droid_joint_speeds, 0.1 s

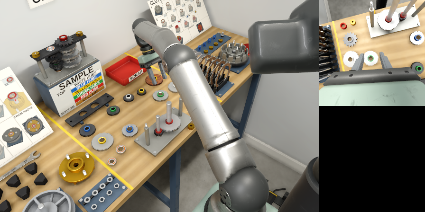R joints 24 60 -5 46 -4 100 -18, 575 -285 116, -45 7 -89, 15 99 0, 46. Torso joints 547. Base. Camera -32 361 816, 49 -52 -70, -75 -66 -3

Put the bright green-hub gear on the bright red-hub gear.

[-0.01, 0.31, 0.00, -0.20, -0.11, -0.01, -0.21, 0.58, 0.001, 0.000, 0.000, 0.00]
